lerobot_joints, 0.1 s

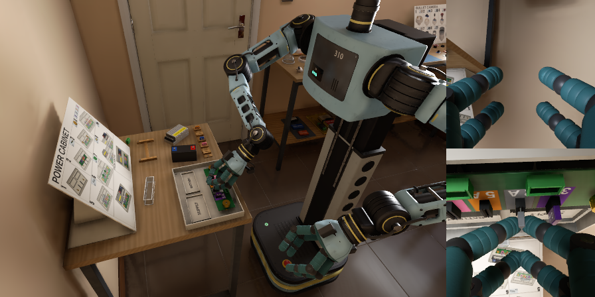R joints 64 9 -106 92 12 -75 15, 499 52 58, 74 7 -66, -3 100 7, 0, tips 18 -7 130, 19 8 130, -19 4 130, -19 -5 130. L joints 102 117 -128 127 56 -23 -76, 421 411 152, 76 -13 -64, 17 98 0, 30, tips 19 23 131, 19 -23 131, -19 -24 131, -19 23 131. Torso joints 767. Base. Camera 678 656 733, -25 -73 -64, -95 31 2
{"right_j1.pos": 63.8, "right_j2.pos": 8.9, "right_j3.pos": -105.7, "right_j4.pos": 91.6, "right_j5.pos": 11.9, "right_j6.pos": -75.0, "right_j7.pos": 15.4, "right_grip.pos": 0, "right_thumb_x.pos": 18.0, "right_thumb_y.pos": -6.5, "right_thumb_z.pos": 129.6, "right_index_x.pos": 18.6, "right_index_y.pos": 8.0, "right_index_z.pos": 130.4, "right_middle_x.pos": -18.6, "right_middle_y.pos": 4.5, "right_middle_z.pos": 129.8, "right_ring_x.pos": -18.6, "right_ring_y.pos": -4.7, "right_ring_z.pos": 129.7, "left_j1.pos": 102.2, "left_j2.pos": 116.9, "left_j3.pos": -128.2, "left_j4.pos": 127.3, "left_j5.pos": 56.5, "left_j6.pos": -22.6, "left_j7.pos": -75.6, "left_grip.pos": 27, "left_thumb_x.pos": 18.9, "left_thumb_y.pos": 23.2, "left_thumb_z.pos": 131.0, "left_index_x.pos": 18.6, "left_index_y.pos": -23.2, "left_index_z.pos": 131.2, "left_middle_x.pos": -18.6, "left_middle_y.pos": -23.8, "left_middle_z.pos": 130.8, "left_ring_x.pos": -18.6, "left_ring_y.pos": 23.3, "left_ring_z.pos": 131.0, "t1.pos": 767.4, "forward.pos": 0.0, "left.pos": 0.0, "turn_left.pos": 0.0}

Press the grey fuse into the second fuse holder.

{"right_j1.pos": 63.5, "right_j2.pos": 8.7, "right_j3.pos": -105.9, "right_j4.pos": 90.8, "right_j5.pos": 11.7, "right_j6.pos": -74.4, "right_j7.pos": 15.5, "right_grip.pos": 0, "right_thumb_x.pos": 18.5, "right_thumb_y.pos": 19.4, "right_thumb_z.pos": 112.7, "right_index_x.pos": 18.6, "right_index_y.pos": -32.0, "right_index_z.pos": 96.5, "right_middle_x.pos": -18.6, "right_middle_y.pos": -32.2, "right_middle_z.pos": 97.9, "right_ring_x.pos": -18.6, "right_ring_y.pos": 31.2, "right_ring_z.pos": 98.8, "left_j1.pos": 102.2, "left_j2.pos": 116.7, "left_j3.pos": -128.1, "left_j4.pos": 127.1, "left_j5.pos": 56.7, "left_j6.pos": -22.7, "left_j7.pos": -75.6, "left_grip.pos": 27, "left_thumb_x.pos": 18.9, "left_thumb_y.pos": 23.4, "left_thumb_z.pos": 131.0, "left_index_x.pos": 18.6, "left_index_y.pos": -22.7, "left_index_z.pos": 131.2, "left_middle_x.pos": -18.6, "left_middle_y.pos": -24.1, "left_middle_z.pos": 130.8, "left_ring_x.pos": -18.6, "left_ring_y.pos": 23.0, "left_ring_z.pos": 130.9, "t1.pos": 766.8, "forward.pos": 0.0, "left.pos": 0.0, "turn_left.pos": 0.0}
